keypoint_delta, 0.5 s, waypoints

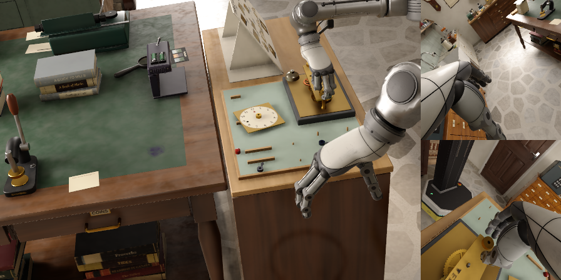R 210 1070 1606, -2 100 0, 27 0 -96, 35, tips 14 25 134, 25 76 135, 7 76 135, -11 44 71. L 127 738 782, 0 100 0, 100 0 9, 104, tips 9 10 133, 25 -112 135, 6 -113 135, -11 -113 131. Base. Camera 1172, -8 60 79, 99 13 0

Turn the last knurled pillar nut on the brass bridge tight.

R499500500497500494507501507t500500500i501500500m500500500r500500500 L501499500500501501500501501 B500500500
